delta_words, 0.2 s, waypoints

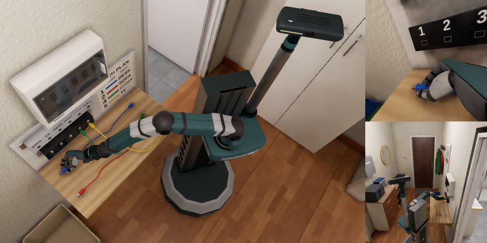R -437 1361 452, -51 59 -63, -77 0 64, 7, tips 16 30 125, 16 61 126, 6 44 74. Base. Camera 1373, 9 87 48, 99 -11 0

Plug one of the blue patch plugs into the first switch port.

R down 1 close 7t499506500i501493500m500500500 B500500500
